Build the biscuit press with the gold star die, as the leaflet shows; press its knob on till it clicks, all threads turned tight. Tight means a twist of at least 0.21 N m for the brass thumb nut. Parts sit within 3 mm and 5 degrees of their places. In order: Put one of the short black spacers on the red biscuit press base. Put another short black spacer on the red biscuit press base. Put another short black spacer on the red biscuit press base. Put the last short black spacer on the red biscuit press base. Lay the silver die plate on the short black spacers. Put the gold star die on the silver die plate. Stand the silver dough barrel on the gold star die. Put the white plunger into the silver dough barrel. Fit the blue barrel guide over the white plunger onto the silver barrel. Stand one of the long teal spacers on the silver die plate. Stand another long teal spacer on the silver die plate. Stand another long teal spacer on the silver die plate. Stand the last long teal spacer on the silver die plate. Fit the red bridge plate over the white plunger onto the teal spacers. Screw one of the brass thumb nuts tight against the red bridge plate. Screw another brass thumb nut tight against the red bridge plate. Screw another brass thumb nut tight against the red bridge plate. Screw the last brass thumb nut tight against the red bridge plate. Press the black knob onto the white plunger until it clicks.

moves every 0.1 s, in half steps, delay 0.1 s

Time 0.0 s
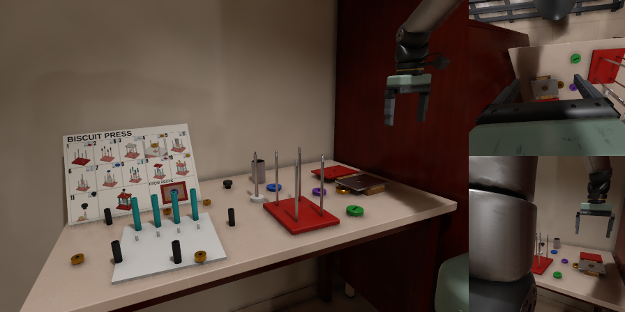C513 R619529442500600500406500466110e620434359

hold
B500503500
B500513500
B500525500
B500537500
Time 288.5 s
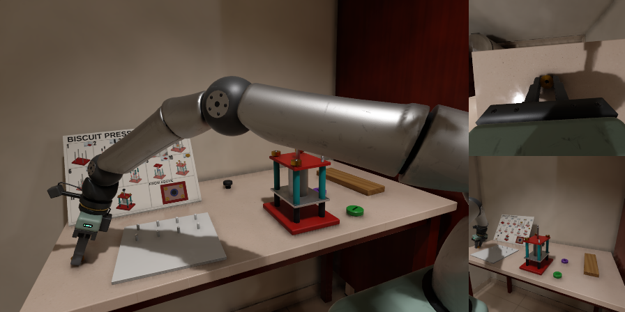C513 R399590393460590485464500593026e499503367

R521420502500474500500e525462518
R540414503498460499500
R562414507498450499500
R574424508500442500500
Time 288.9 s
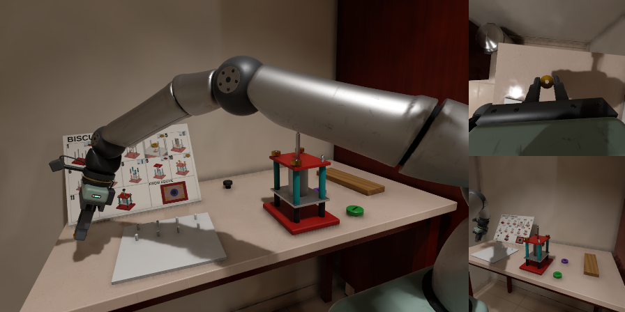C513 R407572394466590475440500580026e506493372

R584436511500438500500
R588444511499434497500
R590454512499434497500
R589462514498434499500
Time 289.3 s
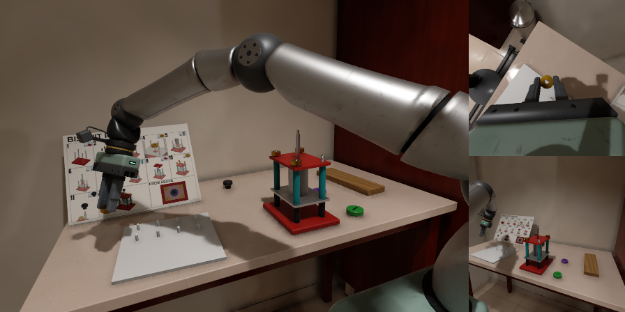C513 R423560396479591463413500549026e513487376

R587466513498434499500
R585470512501434498500
R585474512501434498500
R584476516500434500500
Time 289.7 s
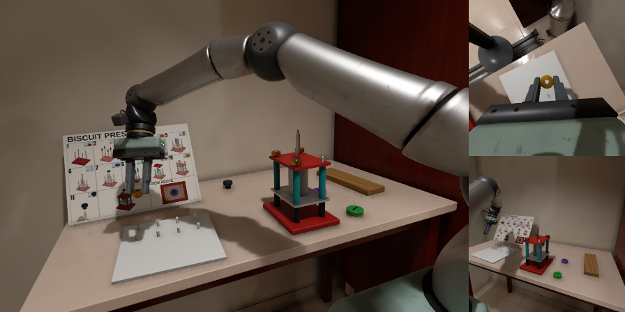C513 R445552400502591458400500496026e521481380

R584478516499432497500
R583478518499434497500
R581482517501434498500
R579482518500434500500
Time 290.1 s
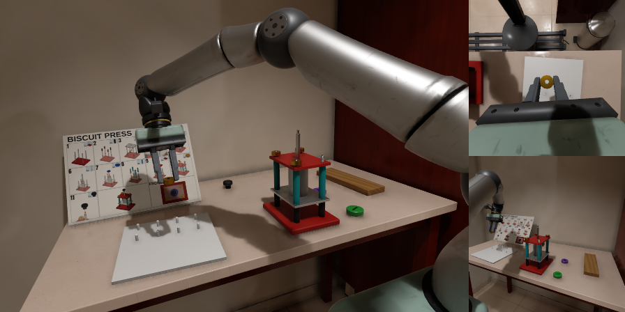C513 R463548403522591464415500448026e526475380

R579484518500434500500e537464499
R578484520501436498500e542462497
R578484520501436498500
R576486519500434500500
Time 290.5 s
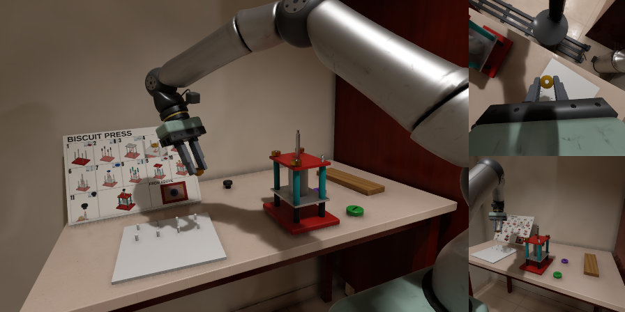C513 R478544407535591477445500417026e533469380

R576486521500434500500
R576486521501436498500
R576488521501436498500
R576488521500434500500
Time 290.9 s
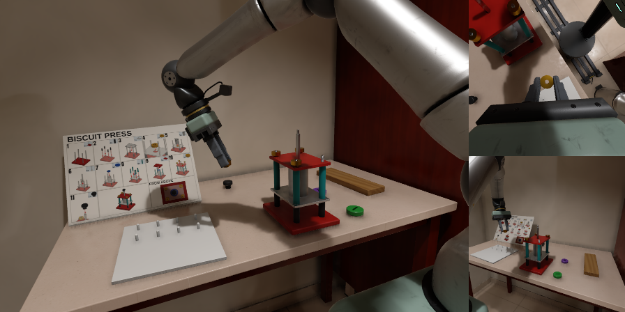C513 R495542412542591497492501400026e544458376

R577488522500436500500
R579488523500436500500
R581488523498436499500
R582488521500436500500
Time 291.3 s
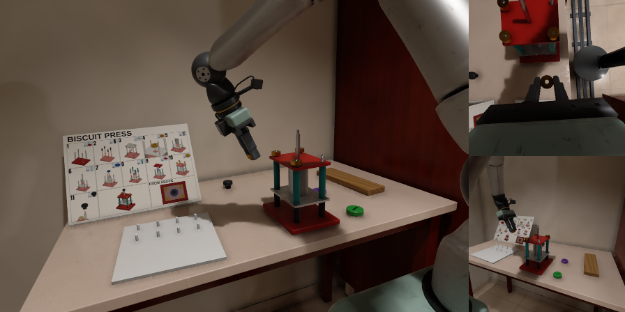C513 R512539417538591517540500409026e558447367

R586490523500436500500e567458434
R590492522501436498500
R594494524500436500500
R594492522500440500500
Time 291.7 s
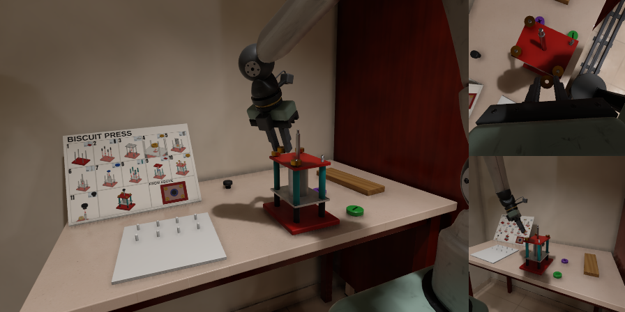C513 R534537422524591535582500443026e574436348

R596494523500446500500
R591496521500452500500
R571500515501464498500
R549504511501478498500
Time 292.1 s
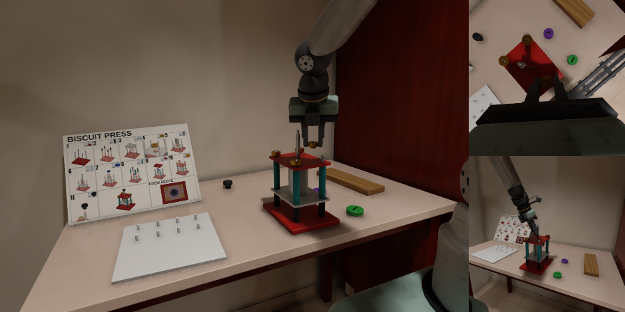C513 R552537426511591541596501473026e577433336

R523516507500488500500
R506526500500496500500
R500520500
hold
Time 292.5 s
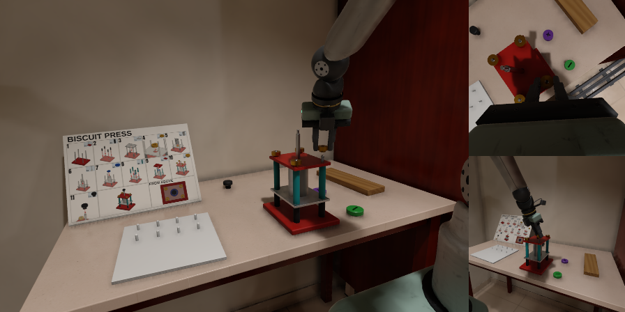C513 R557541427508590542598500480026e579433335

hold
hold
R500500500
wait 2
R501506498
R501512498
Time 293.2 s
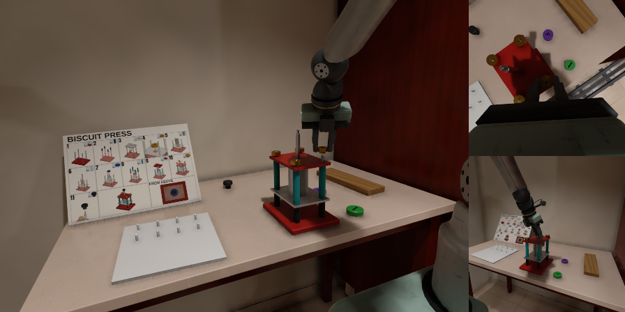C513 R557541427508590542598500480026e579433337

R501514498
R500512500
hold
R500502500
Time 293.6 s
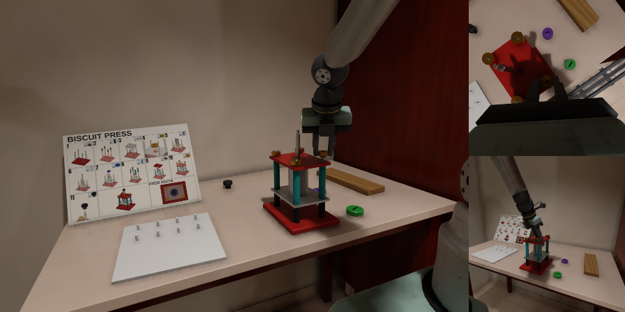C513 R557544427508590542598500480026e579433338

hold
hold
R500504500
R500508500
R500510500
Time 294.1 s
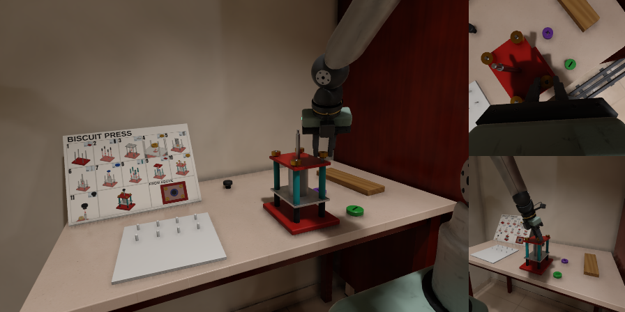C513 R557545427508590542598500480026e580433339

R500508500
R500504500
R500502500
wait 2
R500502500500500500515
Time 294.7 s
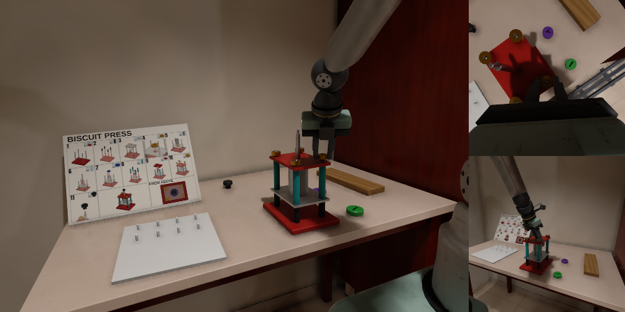C513 R557546427508590542598500480025e580434340

hold
hold
hold
R500500500493492502500
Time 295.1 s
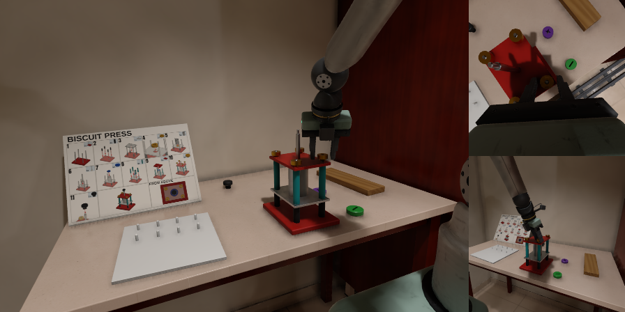C513 R557546427508590542598500480040e580434340

R500500500482478502500
R500500500473466502500
R498500499469462503500e549514541
R498502499468460500500
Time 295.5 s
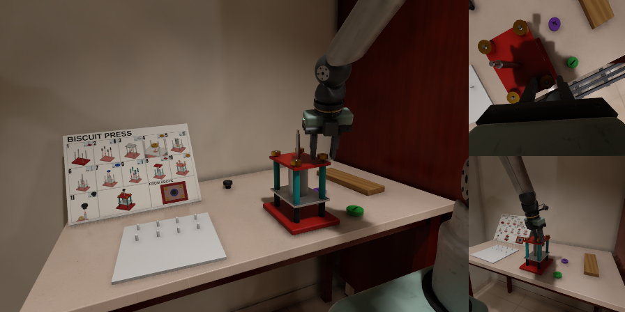C513 R557546427501596529600500499040e584434343

R500506500469460496500
R499508497472462495500
R499508497474466494500
R501506498483476495500e527524541
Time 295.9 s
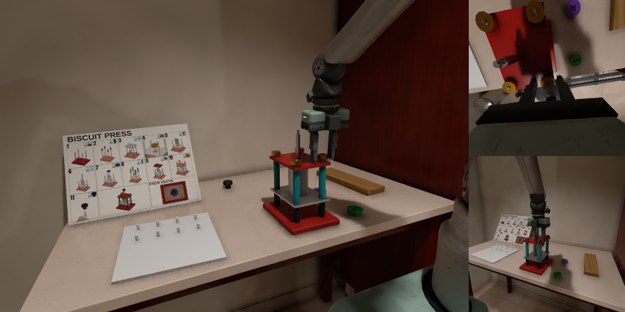C513 R556547427498600503595500531040e595441358

R500502500493490497500
hold
hold
hold
